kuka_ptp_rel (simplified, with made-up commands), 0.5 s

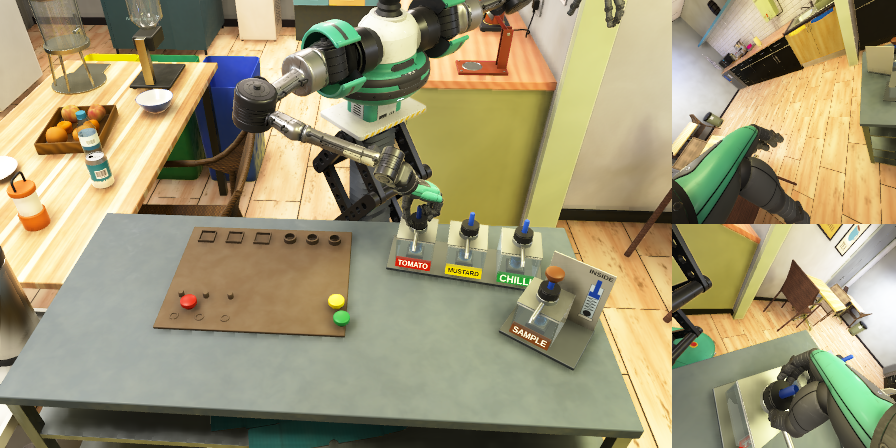R joints 105 79 -117 111 120 -52 -59, 402 -249 131, 1 1 -100, 23 97 1, 38, tips 14 19 124, 24 72 125, 7 71 126, -10 40 66, -22 39 59. L joints 110 86 -61 108 92 -100 22, 381 400 464, 0 0 -100, -100 0 0, 96, tips 15 12 123, 21 -106 124, 4 -106 125, -13 -107 122, -28 -104 102. Torso joints 338. Base. Camera 1083 -1080 985, -59 49 -64, 65 76 -1

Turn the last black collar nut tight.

R: PTP_REL {A1 -0.63, A2 7.76, A3 -0.22, A4 15.65, A5 -43.87, A6 8.39, A7 67.36}
R: GRIP(20.0)
R: SET_thumb({thumb_x 2.8, thumb_y 20.8, thumb_z -7.5})
R: SET_index({index_x -1.7, index_y -12.3, index_z -3.2})
R: SET_middle({middle_x 0.0, middle_y -11.5, middle_z -4.6})
R: SET_ring({ring_x 0.1, ring_y -0.1, ring_z -5.2})
R: SET_little({little_x 1.4, little_y 0.4, little_z -4.2})
L: PTP_REL {A1 -0.04, A2 0.01, A3 -0.03, A4 -0.08, A5 -0.01, A6 0.06, A7 -0.08}
